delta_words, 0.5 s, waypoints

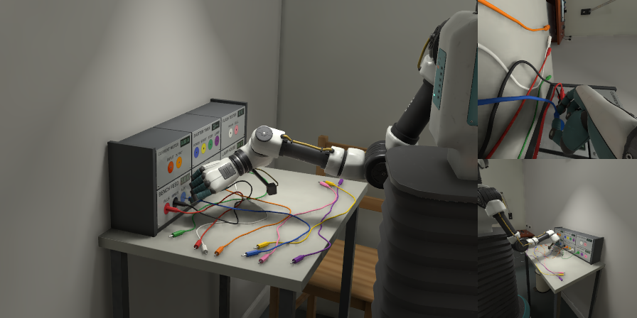R -106 573 1454, -76 63 19, -35 -14 -93, 1, tips 18 35 106, 18 57 108, 7 45 64, -10 43 57, -22 42 52. Base. Camera 621, 1 30 95, 100 -2 0

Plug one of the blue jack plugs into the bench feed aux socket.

R left 6 away 2 tipaway 0 close 1t500504498i501495497m500500500r500500500l500500500 B500500500
